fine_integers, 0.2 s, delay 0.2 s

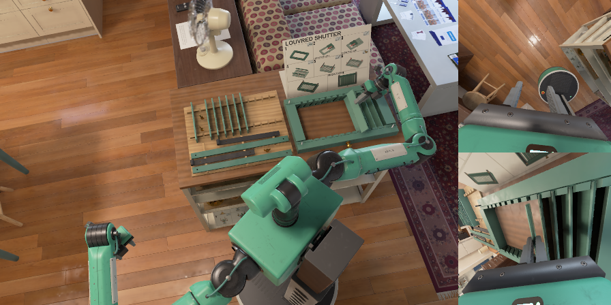R 195 -752 85, 36 47 -81, -50 -64 -59, 6. L 424 419 270, 0 0 -100, -1 -100 0, 52. Base. Camera -121 289 1504, 38 -28 -88, -73 -67 -10
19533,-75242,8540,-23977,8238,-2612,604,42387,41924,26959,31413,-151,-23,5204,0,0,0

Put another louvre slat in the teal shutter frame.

21079,-75684,7767,-24082,8360,-2525,0,42416,41895,26961,31398,-153,-24,5204,-3,0,3
